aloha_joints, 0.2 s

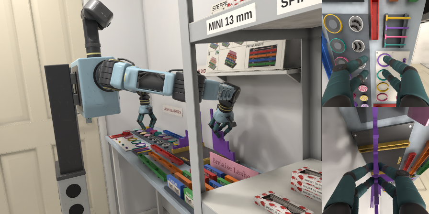R joints 71 54 -83 87 -76 62 34, 532 -193 150, 8 49 -86, -99 15 -1, 2, tips 19 -8 131, 19 10 131, -19 10 131, -19 -8 130. L joints 88 78 -109 125 -102 73 -131, 369 296 123, 0 -1 -100, -100 1 0, 32, tips 19 24 131, 19 -24 131, -19 -24 131, -19 24 131. Torso joints 783. Base. Camera -145 -1118 451, 39 91 -14, 91 -41 -9
[1.541, 1.354, -1.894, 2.178, -1.781, 1.282, -2.293, 0.28, 0.019, 0.024, 0.131, 0.019, -0.024, 0.131, -0.019, -0.024, 0.131, -0.019, 0.024, 0.131, 1.242, 0.951, -1.443, 1.525, -1.325, 1.084, 0.586, 0.01, 0.019, -0.008, 0.131, 0.019, 0.010, 0.131, -0.019, 0.010, 0.131, -0.019, -0.008, 0.130, 0.783, 0.000, 0.000, 0.000]

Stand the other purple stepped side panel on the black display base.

[1.540, 1.355, -1.895, 2.178, -1.782, 1.281, -2.294, 0.28, 0.019, 0.024, 0.131, 0.019, -0.024, 0.132, -0.019, -0.024, 0.132, -0.019, 0.024, 0.131, 1.241, 1.009, -1.464, 1.654, -1.430, 0.962, 0.871, 0.00, 0.019, 0.011, 0.120, 0.019, -0.019, 0.114, -0.019, -0.017, 0.115, -0.019, 0.017, 0.115, 0.783, 0.000, 0.000, 0.000]
